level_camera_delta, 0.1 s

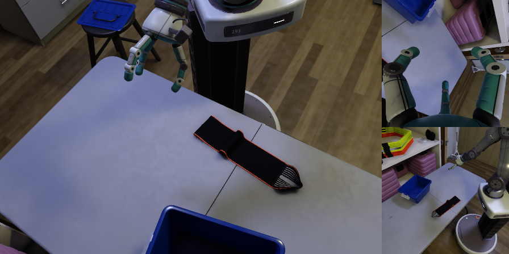R -120 467 408, -38 67 -64, -92 -29 25, 96, tips 0 -55 123, 47 27 123, -47 27 123. Camera 799, -7 85 53, 100 8 0

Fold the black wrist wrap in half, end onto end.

R537524467505484499482t500505500i489494500m511494500
